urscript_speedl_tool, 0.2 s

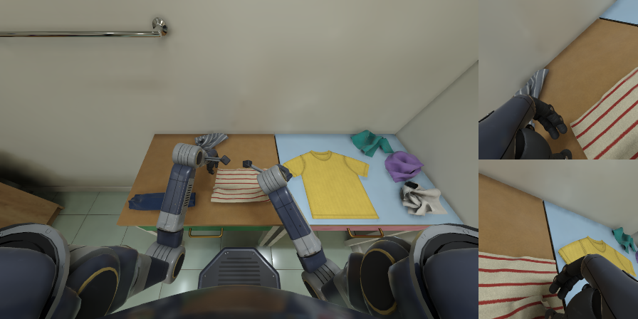R 146 612 318, 0 100 0, 57 0 82, 20, tips 15 29 124, 24 64 125, 6 64 125, -10 40 66, -21 39 60. L -112 584 367, 2 100 -9, -14 -8 -99, 21, tips 15 -29 124, 24 -64 125, 7 -65 125, -10 -40 66, -21 -39 60. Base. Head 0 54. Camera 1448, 0 81 58, 100 0 0

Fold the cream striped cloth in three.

speedl(in_tool([0.001, -0.001, 0.045, 0.00, 0.00, 0.00]), a=5) # right
rq_move(201) # right
set_thumb([0.000, 0.000, 0.000]) # right
set_index([0.000, 0.000, 0.000]) # right
set_middle([0.000, 0.000, 0.000]) # right
set_ring([0.000, 0.000, 0.000]) # right
set_little([0.000, 0.000, 0.000]) # right
speedl(in_tool([0.000, 0.000, 0.000, 0.00, 0.00, 0.00]), a=5) # left
rq_move(200) # left
set_thumb([0.000, 0.000, 0.000]) # left
set_index([0.000, 0.000, 0.000]) # left
set_middle([0.000, 0.000, 0.000]) # left
set_ring([0.000, 0.000, 0.000]) # left
set_little([0.000, 0.000, 0.000]) # left
set_base([0.000, 0.000, 0.00])
set_head([0.00, 0.00])
